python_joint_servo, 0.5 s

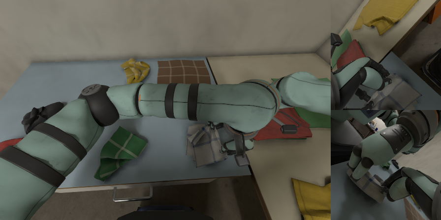R joints 74 87 -66 121 151 -50 -55, 427 -161 190, -1 28 -96, -7 96 28, 0, tips 13 39 101, 15 50 104, 3 50 104. L joints 98 6 -63 94 108 -107 51, 352 -166 188, -3 37 -93, -5 93 37, 0, tips 12 -37 102, 17 -47 105, 3 -45 104. Torso joints 128. Base. Head 0 38. Camera 227 -2 567, 58 0 -82, 0 -100 0
right.servo_j([1.284, 1.521, -1.143, 2.120, 2.628, -0.880, -0.962])
right.gripper.move(0.000)
right.move_thumb(0.013, 0.039, 0.101)
right.move_index(0.015, 0.050, 0.104)
right.move_middle(0.003, 0.050, 0.104)
left.servo_j([1.712, 0.112, -1.101, 1.634, 1.890, -1.861, 0.890])
left.gripper.move(0.000)
left.move_thumb(0.012, -0.037, 0.102)
left.move_index(0.017, -0.047, 0.105)
left.move_middle(0.003, -0.045, 0.104)
torso.move(0.128)
base.move(0.000, 0.000, 0.000)
head.move(-0.001, 0.663)

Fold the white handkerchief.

right.servo_j([1.216, 1.537, -1.139, 2.072, 2.654, -0.909, -1.043])
right.move_thumb(0.016, 0.059, 0.089)
right.move_index(0.017, 0.032, 0.096)
right.move_middle(0.004, 0.042, 0.100)
left.servo_j([1.696, 0.031, -1.121, 1.526, 1.818, -1.826, 0.835])
left.move_thumb(0.017, -0.063, 0.087)
left.move_index(0.016, -0.027, 0.095)
left.move_middle(0.004, -0.037, 0.100)
head.move(0.001, 0.663)
